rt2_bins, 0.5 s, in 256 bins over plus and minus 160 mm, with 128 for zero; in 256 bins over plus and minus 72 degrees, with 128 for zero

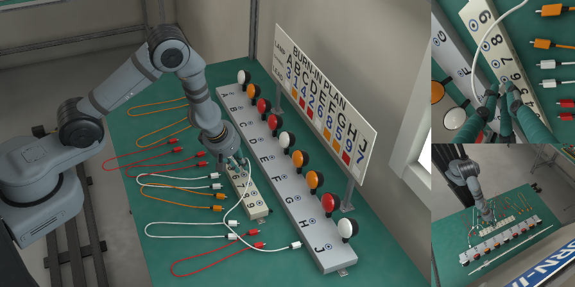R 622 -177 874, 42 -8 -91, -90 12 -42, 17. Base. Camera -146 -888 1945, 50 54 -68, 72 -69 -2

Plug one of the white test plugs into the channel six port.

0 127 125 121 128 128 128 240 128 128 128
